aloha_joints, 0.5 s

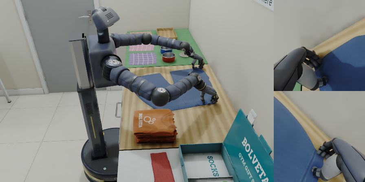R joints 75 53 -84 91 53 -55 48, 644 -285 146, 4 0 -100, 100 1 4, 39, tips 15 22 124, 21 76 126, 4 76 126, -12 75 122, -28 78 109. L joints 81 20 -88 55 -123 55 -134, 753 143 145, 2 1 -100, -100 -1 -2, 41, tips 15 -19 124, 21 -76 125, 4 -75 125, -12 -75 122, -28 -77 109. Torso joints 613. Base. Camera 19 -1412 1052, 13 82 -55, 98 -18 -5
[1.408, 0.347, -1.537, 0.963, -2.151, 0.955, -2.341, 0.42, 0.015, -0.019, 0.124, 0.021, -0.076, 0.125, 0.004, -0.075, 0.125, -0.012, -0.075, 0.122, -0.028, -0.077, 0.109, 1.313, 0.925, -1.468, 1.590, 0.923, -0.954, 0.839, 0.41, 0.015, 0.022, 0.124, 0.021, 0.076, 0.126, 0.004, 0.076, 0.126, -0.012, 0.075, 0.122, -0.028, 0.078, 0.109, 0.613, 0.000, 0.000, 0.000]

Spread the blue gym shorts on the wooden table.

[1.405, 0.345, -1.539, 0.960, -2.153, 0.952, -2.340, 0.09, 0.017, -0.045, 0.118, 0.021, -0.063, 0.123, 0.004, -0.068, 0.124, -0.012, -0.070, 0.122, -0.028, -0.072, 0.109, 1.307, 0.923, -1.472, 1.586, 0.919, -0.951, 0.841, 0.16, 0.017, 0.039, 0.120, 0.021, 0.065, 0.124, 0.004, 0.070, 0.124, -0.012, 0.069, 0.122, -0.028, 0.072, 0.109, 0.613, 0.000, 0.000, 0.000]
